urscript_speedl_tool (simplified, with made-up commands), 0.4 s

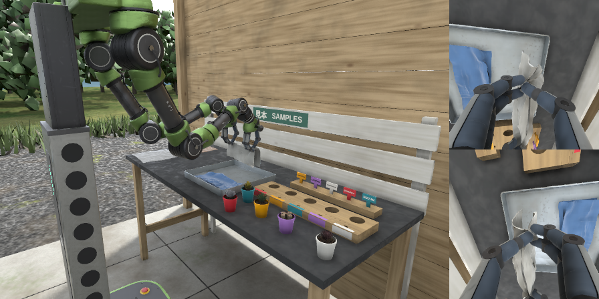R 139 348 1378, 12 99 10, -80 16 -58, 0, tips 0 6 141, 12 18 144, -12 16 145. L 34 348 1512, 13 99 9, 80 -16 58, 0, tips 0 4 141, 12 -7 144, -12 -7 144. Base. Camera 1320, 0 25 97, 100 1 0

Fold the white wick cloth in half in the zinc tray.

right: speedl(in_tool([-0.002, -0.106, 0.026, 0.20, 0.01, 0.00]), a=5)
right: rq_move(255)
right: set_thumb([0.000, 0.000, 0.000])
right: set_index([0.000, 0.000, 0.000])
right: set_middle([0.000, 0.000, 0.000])
left: speedl(in_tool([0.002, 0.103, 0.026, -0.21, 0.02, -0.01]), a=5)
left: rq_move(255)
left: set_thumb([0.000, 0.000, 0.000])
left: set_index([0.000, 0.000, 0.000])
left: set_middle([0.000, 0.000, 0.000])
set_base([0.000, 0.000, 0.000])
